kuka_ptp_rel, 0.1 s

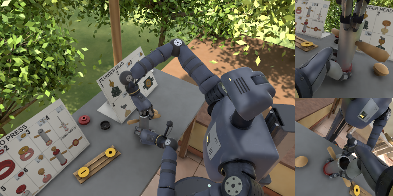R joints 119 49 -124 99 -36 86 73, 416 -222 980, 0 0 -100, -81 59 0, 46, tips 8 15 124, 25 75 125, 8 78 125, -10 43 56, -22 42 51. L joints 42 5 -87 106 -16 -65 120, 411 -224 839, 18 -75 -64, -98 -5 -21, 65, tips 18 -14 125, 21 -98 125, 1 -90 130, -10 -40 67, -22 -39 59. Torso joints 637. Base. Camera 384 550 1858, 2 -71 -70, -100 -6 3

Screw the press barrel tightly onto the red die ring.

R: PTP_REL {A1 0.46, A2 1.26, A3 -0.40, A4 0.76, A5 0.15, A6 -2.01, A7 3.14}
R: GRIP(31.6)
L: PTP_REL {A1 0.01, A2 -0.07, A3 -0.01, A4 -0.08, A5 0.02, A6 -0.01, A7 -0.02}
L: GRIP(49.7)
